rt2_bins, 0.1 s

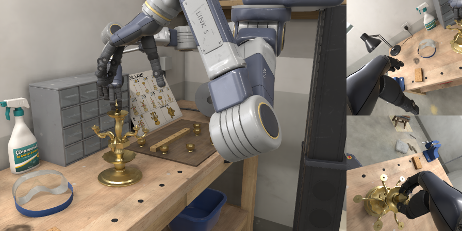R 528 31 262, 5 -16 -99, -31 93 -17, 21, tips 15 29 124, 24 64 125, 6 65 125, -10 40 59, -21 39 53. L 321 374 413, 0 0 -100, -100 0 0, 96, tips 15 12 123, 21 -106 124, 4 -106 125, -13 -107 122, -28 -104 102. Base. Camera 47 1016 536, 27 -92 -28, -96 -28 0

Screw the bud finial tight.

0 128 128 128 128 128 89 240 128 128 128 128 128 128 128 128 128 128 128 128 128 128 128 128 128 128 128 128 128 0 128 128 128 128 128 128 128 128 128 128 128 128 128 128 128 128 128 128
